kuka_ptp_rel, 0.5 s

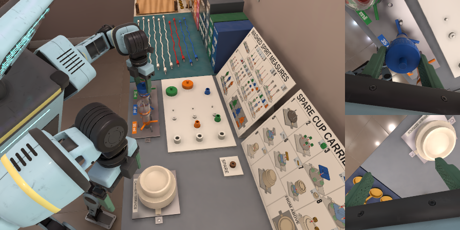R joints 140 14 -90 85 -70 96 -108, 497 -22 237, 0 0 -100, 0 100 0, 110. L joints -23 75 71 138 97 -108 -71, 282 433 131, 0 0 -100, 96 -29 0, 55. Torso joints 378. Base. Camera 737 -219 755, -31 63 -71, 91 41 -4

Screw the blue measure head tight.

R: PTP_REL {A1 0.62, A2 -0.05, A3 0.32, A4 -0.21, A5 0.25, A6 0.44, A7 0.00}
L: PTP_REL {A1 -3.11, A2 0.44, A3 3.81, A4 0.07, A5 1.01, A6 0.33, A7 -23.16}
L: GRIP(44.8)
SET_torso({t1 -4.2})
